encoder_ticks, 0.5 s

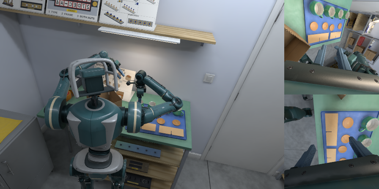R joints 78 59 -54 125 99 -115 -28, 352 -253 278, 0 -2 -100, 100 5 0, 92. L joints 99 6 -79 55 127 -78 36, 516 -111 371, -19 -69 -70, -18 -68 71, 30. Torso joints 508. Base. Camera -707 -168 1104, 80 -8 -59, -3 -99 10
2938,2724,1430,3465,3179,735,1730,92,3180,2117,1152,2679,3498,1162,2461,30,508,0,0,2048

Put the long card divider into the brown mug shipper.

2939,2722,1429,3464,3179,733,1732,92,3179,2119,1152,2682,3498,1164,2462,30,508,0,-1,1919
